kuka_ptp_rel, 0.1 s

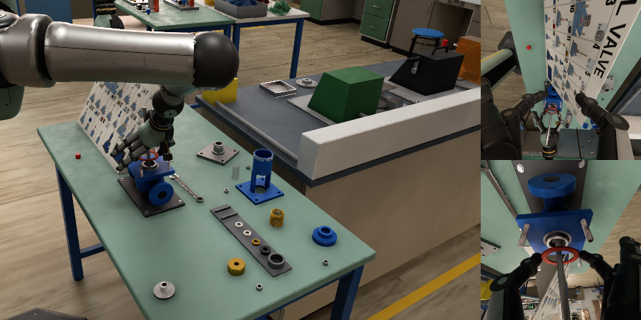R joints 92 34 -119 115 -35 -1 -15, 431 -8 137, -3 50 -87, -100 -1 3, 58, tips 0 -39 145, 23 92 137, 0 37 146, -23 92 137. L joints 130 64 -129 117 -69 23 -38, 462 302 301, 1 -26 -97, 100 0 0, 47, tips 0 33 145, 23 -103 129, 0 -32 147, -23 -103 129. Torso joints 784. Base. Camera -8 -1040 778, 51 70 -50, 83 -56 7

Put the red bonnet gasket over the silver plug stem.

R: PTP_REL {A1 -0.23, A2 -0.12, A3 -0.03, A4 -0.29, A5 0.10, A6 -0.02, A7 -0.18}
R: GRIP(43.4)
L: GRIP(47.9)
